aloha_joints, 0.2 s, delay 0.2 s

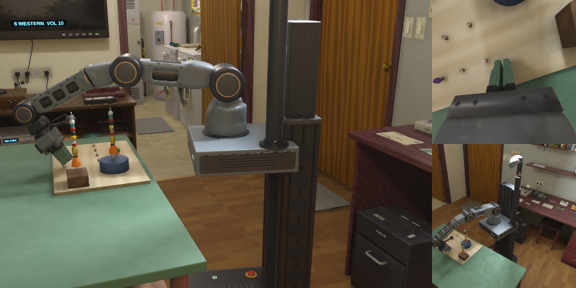R joints 2 75 42 0 95 -1, 584 -17 46, -54 1 -84, 2 100 0, 3. Torso joints 519. Base. Camera 289 1415 516, -13 -95 -29, -99 14 0
[0.030, 1.316, 0.737, -0.006, 1.662, -0.012, 0.03, 0.519, 0.000, 0.000, 0.000]

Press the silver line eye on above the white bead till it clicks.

[0.033, 1.285, 0.755, 0.007, 1.675, 0.008, 0.00, 0.519, 0.000, 0.000, 0.000]
